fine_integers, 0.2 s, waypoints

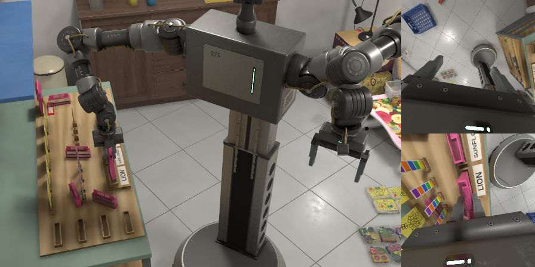R 287 -428 140, 0 -1 -100, -71 71 0, 20. L 409 433 572, 0 0 -100, 0 -100 0, 110. Base. Camera 1414 578 1439, -69 -37 -62, -49 87 2
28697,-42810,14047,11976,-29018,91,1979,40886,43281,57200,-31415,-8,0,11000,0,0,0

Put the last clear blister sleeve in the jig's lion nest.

28660,-42899,13574,12000,-29075,189,0,40897,43297,57192,-31415,-1,-4,11000,16,-5,0
